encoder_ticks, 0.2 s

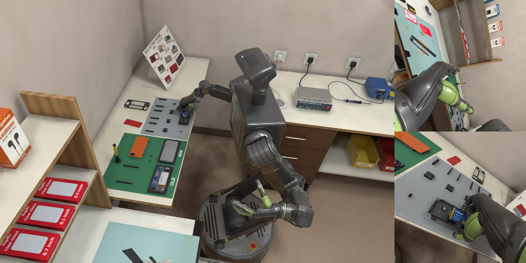R joints -29 31 34 134 40 -77 18, 306 -397 18, 4 11 -99, 96 -27 1, 18, tips 17 24 107, 17 68 108, 6 45 63, -10 43 56, -22 42 51. L joints -37 -8 97 135 137 -88 57, 117 346 267, 57 -77 28, -81 -49 32, 96, tips 15 12 123, 21 -106 124, 4 -106 125, -13 -107 122, -28 -104 102. Torso joints 415. Base. Camera 372 950 1193, -8 -71 -70, -100 8 2
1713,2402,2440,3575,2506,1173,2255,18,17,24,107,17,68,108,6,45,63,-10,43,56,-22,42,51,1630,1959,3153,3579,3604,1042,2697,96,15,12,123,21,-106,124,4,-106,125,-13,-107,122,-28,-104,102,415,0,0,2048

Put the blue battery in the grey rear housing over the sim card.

1721,2414,2436,3567,2515,1156,2262,3,17,32,103,18,59,105,6,45,63,-10,43,56,-22,42,50,1630,1959,3153,3579,3604,1042,2697,96,15,12,123,21,-106,124,4,-106,125,-13,-107,122,-28,-104,102,415,0,0,2048
